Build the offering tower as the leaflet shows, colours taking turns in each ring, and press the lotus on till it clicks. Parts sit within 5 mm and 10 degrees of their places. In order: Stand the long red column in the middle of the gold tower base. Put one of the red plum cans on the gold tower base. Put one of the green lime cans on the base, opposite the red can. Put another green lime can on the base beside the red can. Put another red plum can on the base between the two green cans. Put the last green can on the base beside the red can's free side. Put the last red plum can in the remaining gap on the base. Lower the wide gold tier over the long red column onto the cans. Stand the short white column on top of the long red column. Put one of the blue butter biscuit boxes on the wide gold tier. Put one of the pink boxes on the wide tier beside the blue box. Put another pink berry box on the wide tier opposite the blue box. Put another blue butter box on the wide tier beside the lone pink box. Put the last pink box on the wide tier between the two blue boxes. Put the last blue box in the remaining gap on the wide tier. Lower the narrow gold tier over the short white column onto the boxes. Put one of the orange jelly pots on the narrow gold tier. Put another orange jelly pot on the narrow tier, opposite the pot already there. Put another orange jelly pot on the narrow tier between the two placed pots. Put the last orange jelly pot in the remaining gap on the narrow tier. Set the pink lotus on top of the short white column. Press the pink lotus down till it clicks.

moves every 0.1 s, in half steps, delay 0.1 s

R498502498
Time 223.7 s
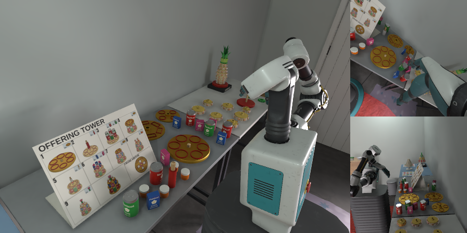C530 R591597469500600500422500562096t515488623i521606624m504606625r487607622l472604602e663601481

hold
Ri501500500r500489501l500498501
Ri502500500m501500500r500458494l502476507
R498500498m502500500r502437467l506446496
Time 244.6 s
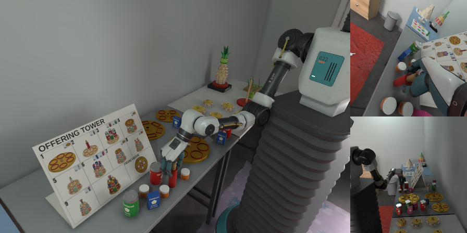C530 R507659417500600500426500433027t515523624i524566626m506566626r490540566l479539560e596616467

Rt500505499i499494499m500498499
Rt501515497i499491498m500497498r500500497l500500498
Rt501518496m500496497
R502498500i499492498m500495498r500500497l501500497
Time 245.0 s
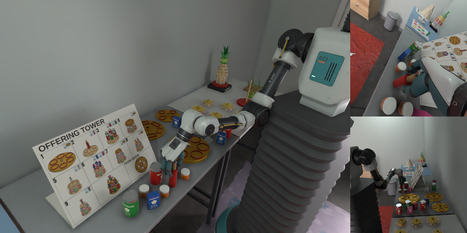C530 R507659417500600500426500433025t515523624i524564626m506564625r490540565l479539559e596616467

R504484500i499491497m500494498r500500497
R506466505t502515497r500500497l501501497
R510442521r500500497
R516428542
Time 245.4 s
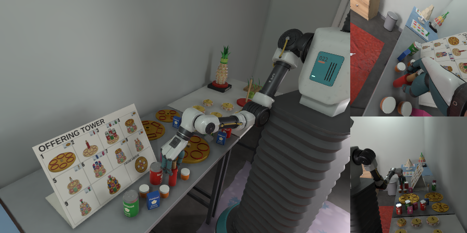C530 R507656418500600500426500433025t515524624i524564626m506564625r490540561l479539556e597616467

R525432571t503517496i498491497r500500497l500500498
R534448592500502500500t503519495i498490497m500493497l500500498
R538472608t503520495i498488497m499492497r500501498l500500498
R540488612t503521494i498488496l500501498
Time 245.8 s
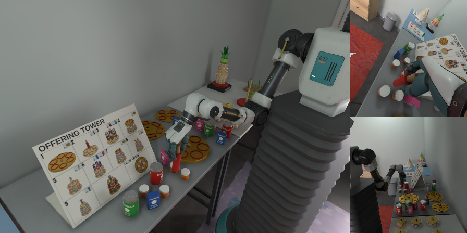C530 R512643432499600500425500434024t515524624i524564626m507564625r491540558l479540553e599621480

R541504616500502498500r499501499
R541512616m500492497r499501499
R541516616500502500500
R539518614502502500500
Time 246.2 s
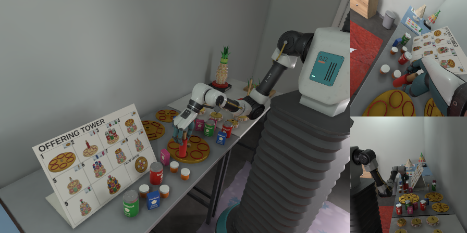C530 R519644454500600500424500435024t515525624i524564626m506564625r490541557l479541551e604623508

R540516612i498487496r500501499l500501500
R538516604500502500500
R532512583
R523508556
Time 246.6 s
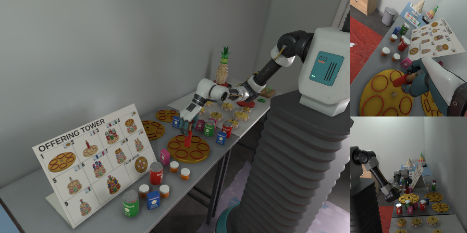C530 R526647474499600501423500436024t515525624i525564626m506564625r490542556l478542551e607609541

R511504527500502498500
hold
hold
hold
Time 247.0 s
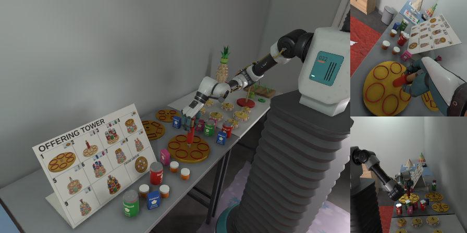C530 R528647480500600500423500436024t515525624i525564626m506563625r490542556l478542551e607604548

hold
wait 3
R502502498
hold
hold
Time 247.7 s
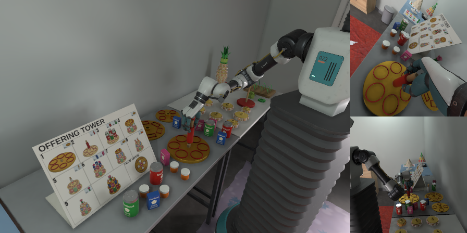C530 R527647480500600501423501436024t515525624i525564626m506563625r490542556l478542551e607604548

hold
R502502498
R500504496
R498506496
R499506494498500502500
R498506496
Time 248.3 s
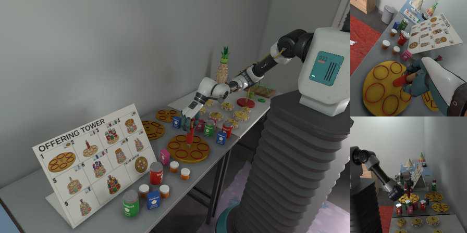C530 R527648479500600500423500436024t515525624i525564626m506563625r490542556l478542551e607605546

R500510496
R502512498
R502514498
R502512500
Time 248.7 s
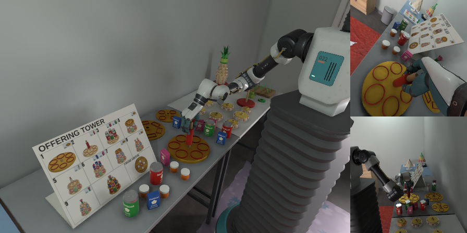C530 R527650479500600500423500436024t515525624i525564626m506563625r490542556l478542551e608607545

R502512500
R504512498
R504512498t504520494i497486495r500501500
R502512498
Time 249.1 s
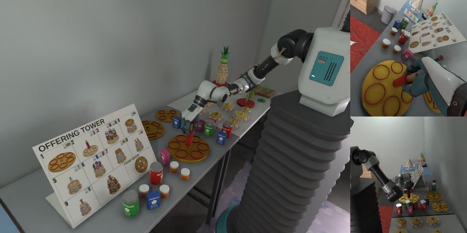C530 R527652479500600500423500436024t516525624i525564626m506563625r490543556l478542551e609608544

R502512498
R502514498
R502512498
R502510498
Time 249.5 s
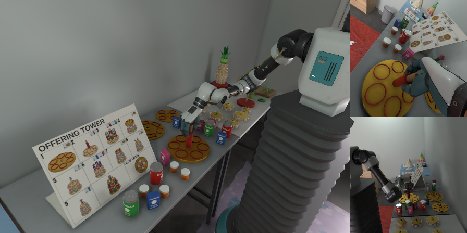C530 R527655479500600500423500436024t516525624i524564626m506563625r490543556l478542551e610610542

hold
R504504500
Rt502521495m500494498
hold
Rt501516496i498490497m500495498
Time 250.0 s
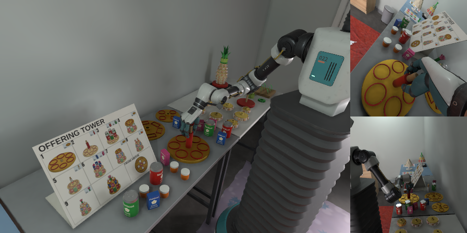C530 R527655479500600500423499436024t516524624i524564625m506563625r490543556l478542551e610610542

Rt501505499i499497499m500498499
Rt500499500i500501500m500501500
Rt500497500i500503500m500503500
Rt500495500i500505500m500505500
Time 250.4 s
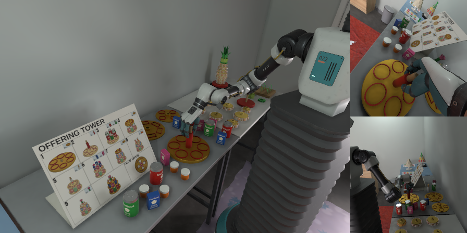C530 R527655479500600500423500436027t516523624i524566626m506564625r490543556l478542551e610610542

Rt500484500i500519500m500519500r500498503l501498502
Rt500483500i500521500m500522500r500499503l500499502
Rt499489500i499514499m500516500r500498506l500498505
Rr500499505l500499504
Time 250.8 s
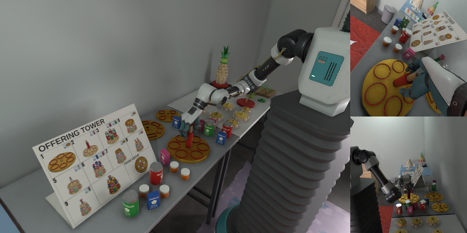C530 R527655479500600500423500436063t516507624i524586626m506585625r490542559l478541553e611610542

Rr500500504
R502498498r500500502l500500502
R502484498r500500502
R500464496l500500502
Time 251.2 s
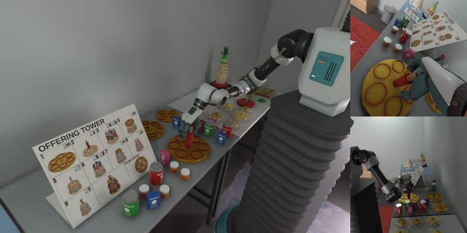C530 R527655479500600500423500436067t515505624i523588625m506588625r490541564l478540557e611610542

R495432489500502500500r500500502
R488410479500504500500l501500501
R478406460500508500500
R465422440500514500500
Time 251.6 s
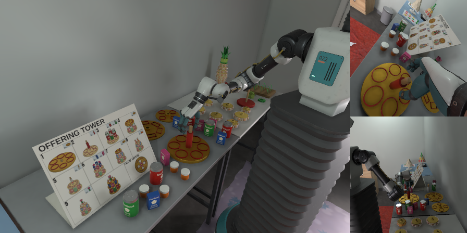C530 R525642477500600500422500438067t515505624i523588625m506588625r490541566l479539559e603606544

R455450425500518500500
R450476415500520500500
R446500409502522500500
R443516402502524500500
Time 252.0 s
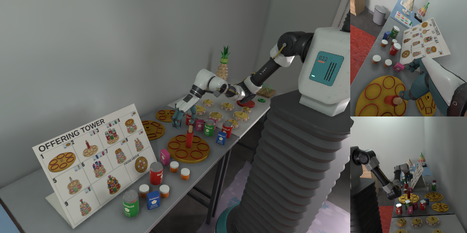C530 R517633465500600499416500446067t515505624i523588625m506588625r490541566l479539559e599618520

R441530400502524500500
R441538400500524500500
R441542402500524502500
R441544402500524502500
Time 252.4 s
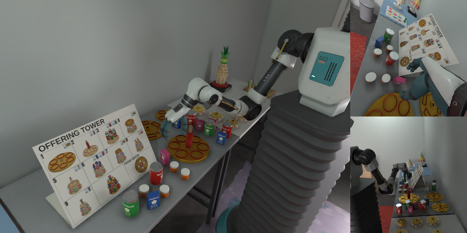C530 R505638445501600500408501461067t515505624i523588625m506588625r490541566l479539559e594619481

R441544404502524502500
R443544406502522502500
R453536425500518502500
R467526447500514504500
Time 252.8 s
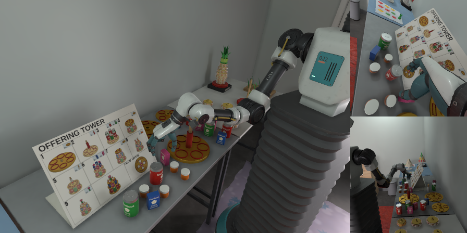C530 R494646427502600500403502474067t515505624i523588625m506588625r490541566l479539559e588610464

R481516472
R493508489500504502500
hold
hold
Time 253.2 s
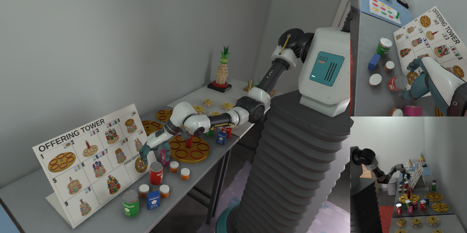C530 R490649421501600500402501479067t515505624i523588625m506588625r490541566l479539559e586608460

R504528500500502502500
R504554500498502502500
R506568501
R502554502
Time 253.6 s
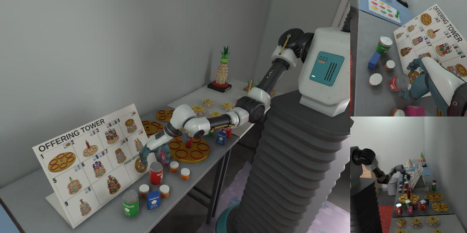C530 R490655421500600499402500480067t515505624i523588625m506588625r490541566l479539559e587608461

R504534500
hold
hold
hold
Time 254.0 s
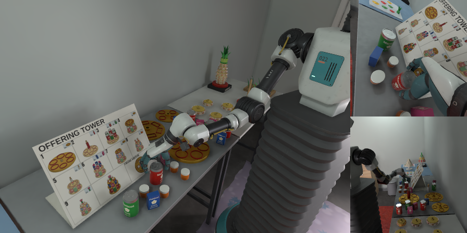C530 R490660421500600499402500480067t515505624i523588625m506588625r490541566l479539559e587609461

R502500500
hold
hold
R502498500
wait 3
Rt500505500i500494500m501495500
hold
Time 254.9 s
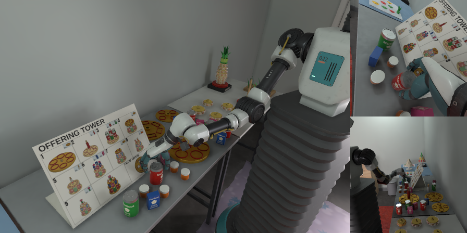C530 R490660421500600499402500480067t515506624i523587625m506588625r490541566l479539559e587609462

Ri500494500m500495500
Rt500504500i500494500m500495500
Rt500504500m500495500
Rt500504500i500495500m500495500
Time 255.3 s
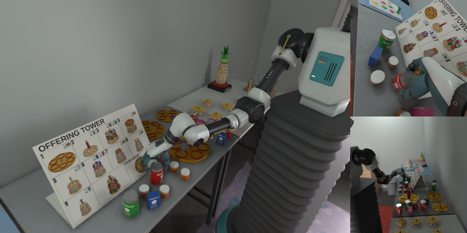C530 R490660421500600499402500480053t515511624i523579625m506581625r490541566l479539559e587609462

Rt500504500i500501500m500495500
Rt500499500i500501500m500495500
Rt500501500i500499500m500499500
Rt500509499i500495500m500497499r500500499l500500499
Rt501518497i499492499m500494498r500500497l500500497
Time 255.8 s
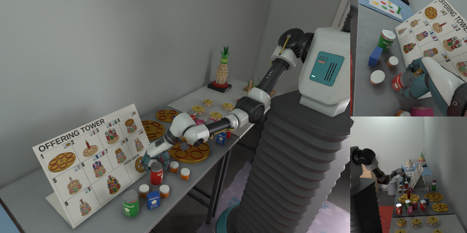C530 R490660421500600499402500480048t515513624i524577625m506576625r490541566l479539559e587609462

Rt501522497i499491499m500491498
R502498500t501520497i499491499r500500497l501500498
R504484502t501521496i499489498m499489497r500500497l501501498
R507468507500502500500l501501498
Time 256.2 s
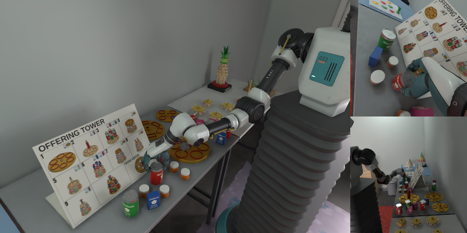C530 R490660422500600499402500480045t515516624i524577625m506576625r490541562l479540556e587609462

R516440522500506502500r500500497l500500498
R528422541500510500500m500489497l500500498
R541414560500512500500r500500497l500500498
R549420573500516500500
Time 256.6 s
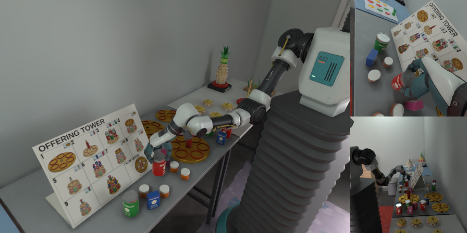C530 R494647428500600499401499485045t515515624i524576625m506576625r490541559l479540553e591613465

R555430582500518500500r499501498l500501498
R558434586500520500500
R560440588502518498500
R560442590502520498500r500501499
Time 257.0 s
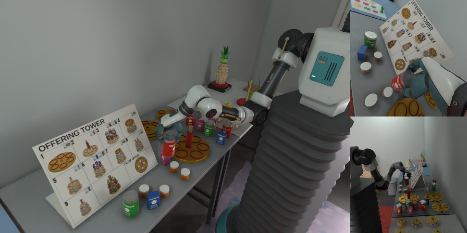C530 R504634444499600498400499497045t515515624i524576625m506576625r490541557l478541551e597619473

R560446592502520498500
R561448594500522500500
R563454594500520500500
R563458594500520500500
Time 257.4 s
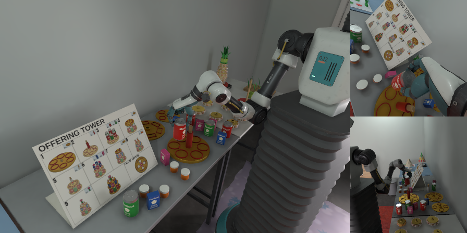C530 R515625461499600499401499510045t515515624i524576625m506576625r490542556l478541551e601622485

R565464599502522498500
R565472599502522498500
R565488599502522498500
R563506596500522500500
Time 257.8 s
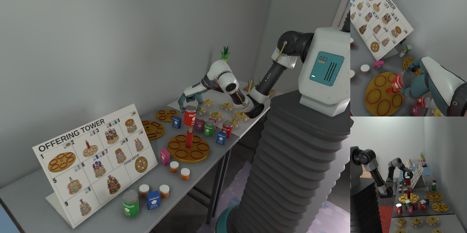C530 R527619480499600499403499524045t515515624i524576625m506576625r490542556l478541551e604623507

R556532584500518500500
R548556567500516500500
R534582543500510498500
R522600526500508498500
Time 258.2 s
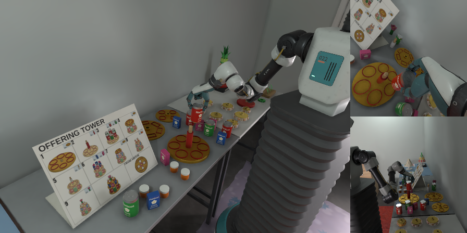C530 R535628494499600499406499534045t515515624i524576625m506576625r490542556l478541551e613616534

R511612511
R506610503
R504590498
R504560498
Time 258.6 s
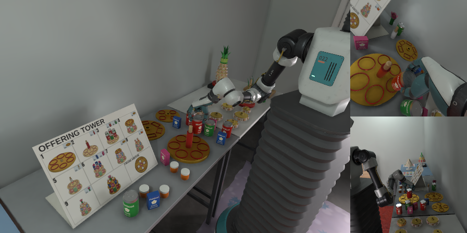C530 R536648495500600499407500536045t515515624i524576625m506576625r490542556l478541551e625619531

R504530498
hold
hold
hold
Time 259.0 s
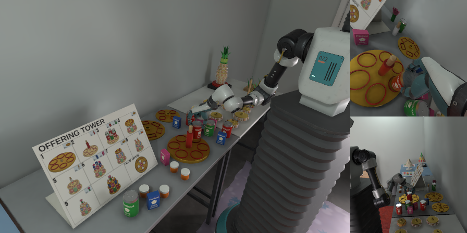C530 R537652495500600499407500536045t515515624i524576625m506576625r490542556l478541551e627619530

hold
hold
hold
hold
R502500496
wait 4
R502504502503500494500
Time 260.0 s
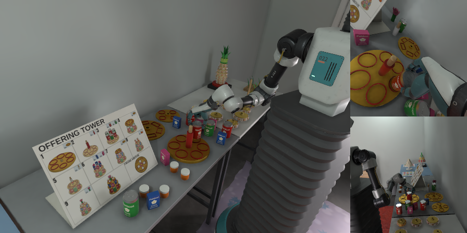C530 R537652495500600499407500536045t515515624i524576625m506576625r490542556l478541551e627620529

R502506502503500490500
R500510502503500490500
R502510500
R502512498
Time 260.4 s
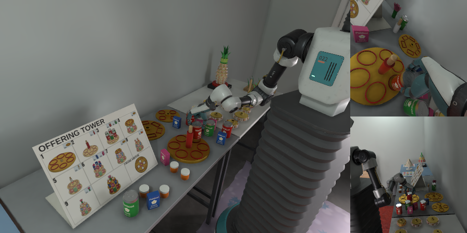C530 R537654496505600501407504536045t515515624i524576625m506576625r490542556l478541551e625620529

R504512498
R502512498
R504514498
R502512498
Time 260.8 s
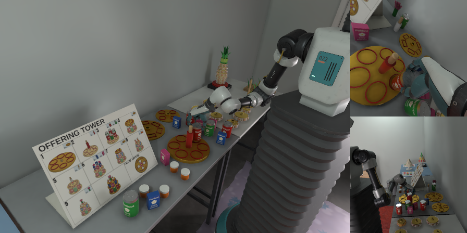C530 R537655495505600501407504536045t515515624i524576625m506576625r490542556l478541551e626620528

R502500498
R504498502
hold
hold
